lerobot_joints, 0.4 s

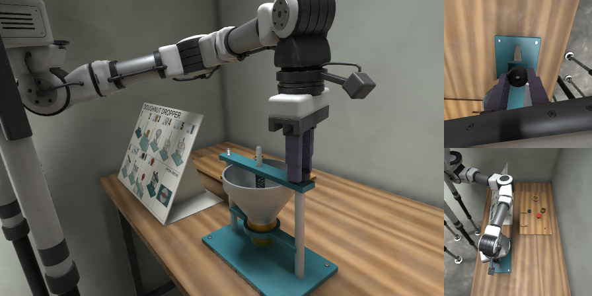R joints 36 98 86 82 83 96 -29, 370 -566 223, 0 1 -100, -100 -2 0, 29. Torso joints 659. Base. Camera -12 -739 399, 72 62 -31, 63 -77 -8
{"j1.pos": 35.6, "j2.pos": 97.5, "j3.pos": 85.7, "j4.pos": 82.1, "j5.pos": 82.7, "j6.pos": 95.6, "j7.pos": -29.2, "grip.pos": 26, "t1.pos": 658.7, "forward.pos": 0.0, "left.pos": 0.0, "turn_left.pos": 0.0}

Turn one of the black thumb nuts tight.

{"j1.pos": 35.4, "j2.pos": 96.1, "j3.pos": 84.1, "j4.pos": 82.3, "j5.pos": 84.0, "j6.pos": 96.5, "j7.pos": 20.4, "grip.pos": 0, "t1.pos": 659.0, "forward.pos": 0.0, "left.pos": 0.0, "turn_left.pos": 0.0}
